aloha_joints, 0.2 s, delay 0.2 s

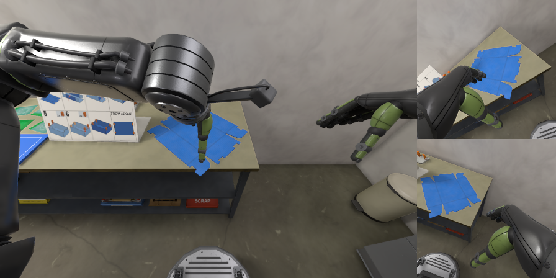R joints 32 85 10 128 -76 89 -126, 333 -291 289, -8 39 -92, 99 -3 -10, 96, tips 15 -12 123, 21 106 124, 4 106 125, -13 107 122, -28 104 102. L joints 116 22 -83 124 83 -98 102, 360 14 256, 0 0 -100, -100 0 0, 96, tips 15 12 123, 21 -106 124, 4 -106 125, -13 -107 122, -28 -104 102. Torso joints 370. Base. Head 0 46. Camera 101 -2 520, 70 0 -72, 0 -100 0
[2.027, 0.381, -1.446, 2.172, 1.456, -1.714, 1.774, 1.00, 0.015, 0.012, 0.123, 0.021, -0.106, 0.124, 0.004, -0.106, 0.125, -0.013, -0.107, 0.122, -0.028, -0.104, 0.102, 0.564, 1.477, 0.174, 2.231, -1.321, 1.557, -2.201, 1.00, 0.015, -0.012, 0.123, 0.021, 0.106, 0.124, 0.004, 0.106, 0.125, -0.013, 0.107, 0.122, -0.028, 0.104, 0.102, 0.370, 0.000, 0.000, 0.000, -0.001, 0.800]

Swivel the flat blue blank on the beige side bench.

[2.028, 0.381, -1.444, 2.171, 1.458, -1.714, 1.771, 1.00, 0.015, 0.012, 0.123, 0.021, -0.106, 0.124, 0.004, -0.106, 0.125, -0.013, -0.107, 0.122, -0.028, -0.104, 0.102, 0.719, 1.325, -0.100, 2.051, -1.065, 1.314, -1.877, 1.00, 0.015, -0.012, 0.123, 0.021, 0.106, 0.124, 0.004, 0.106, 0.125, -0.013, 0.107, 0.122, -0.028, 0.104, 0.102, 0.369, 0.000, 0.000, 0.000, 0.000, 0.800]
